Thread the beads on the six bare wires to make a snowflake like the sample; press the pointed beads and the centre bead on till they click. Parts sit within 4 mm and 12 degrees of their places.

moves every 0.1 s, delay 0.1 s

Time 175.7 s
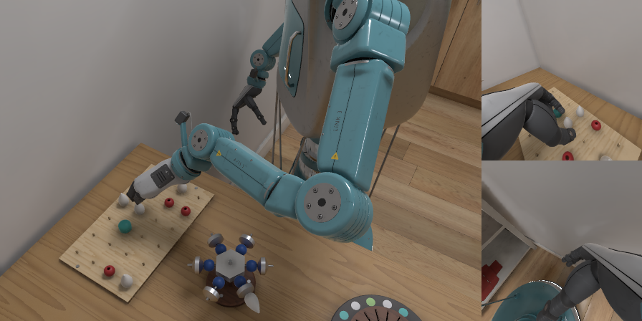C548 R508759523524561425419556520096t515488623i521606624m504606625e560660564 L448691400469587538577500564019t515476624i515428625m506457574e534634347

L490514493t500497499i500504499
L491517496t500499500i500502500
L494518498
L496517500500500501500t500495499i500505499m500500498
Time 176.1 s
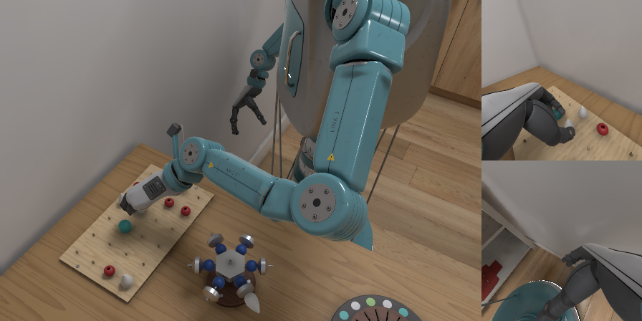C548 R508759523524561425419556520096t515488623i521606624m504606625e560660564 L444697398469587538577500564017t515475624i515430625m506457574e533637350

L498515501t500500501i500501500m500500501
L499511501t500498500i500502500m500500501
L500506501t500495499i500505499m500500499
Lt500501500i500499500m500500501
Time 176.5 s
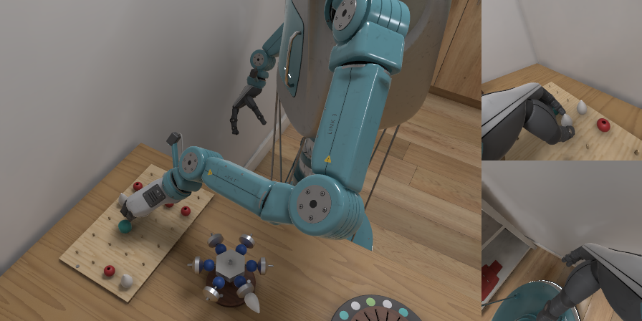C548 R508759523524561425419556520096t515488623i521606624m504606625e560660564 L444702398468587538577500564014t515474624i516432625m506457574e533639352

hold
hold
Lt500497501i500502501
hold
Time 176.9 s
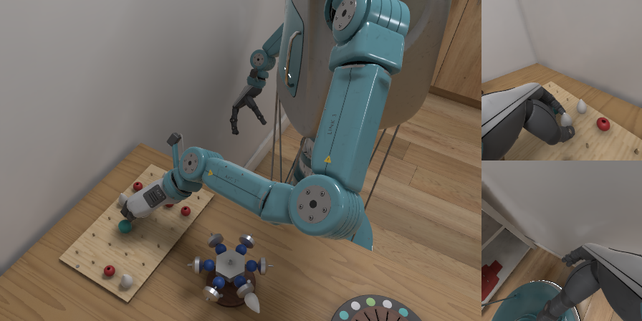C548 R508759523524561425419556520096t515488623i521606624m504606625e560660564 L444702398468587538577500564015t515474624i516431625m506457575e533639352

Li499504500
Lt500495500i500506500
Lt500494500i500506500
Lt500499500i500503500
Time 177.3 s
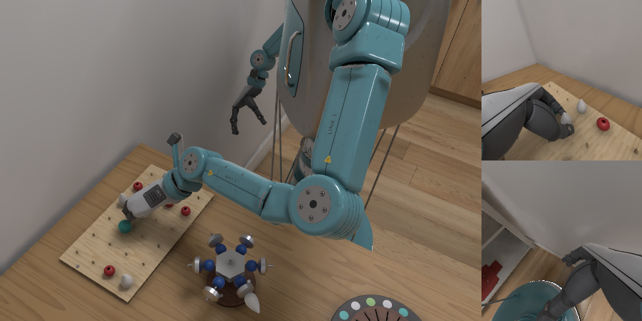C548 R508759523524561425419556520096t515488623i521606624m504606625e560660564 L444702398468587538577500564009t515470625i515436626m506457575e533639352

Lt500495498i500504498m500500499
Lt501491497i501508497m500500497
Lt501487496i502510497
Lm500500497
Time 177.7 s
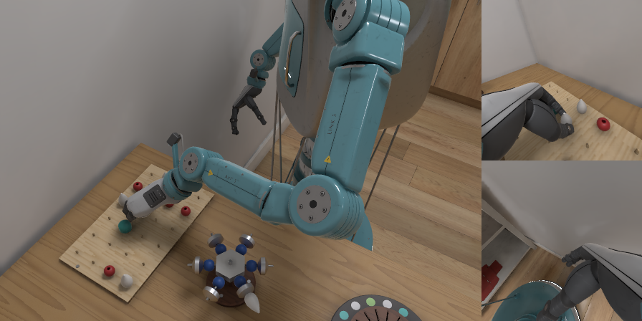C548 R508759523524561425419556520096t515488623i521606624m504606625e560660564 L444702398468587538577500564008t515469625i515437625m506457572e533639352

Lm500500497
L499498500i501510497m500500497
L499496500t501489497m500500497
L500493500
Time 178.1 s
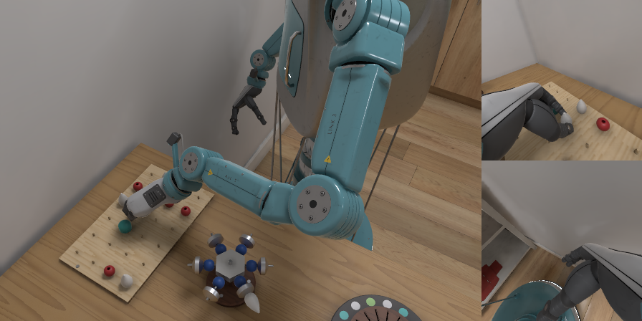C548 R508759523524561425419556520096t515488623i521606624m504606625e560660564 L444702398468587538577500564007t515469624i516437625m506457569e533639352

L500490500m500500497
L500488500499501500500
L503486500496502500500m500500497e498491494
L508485499491504500500
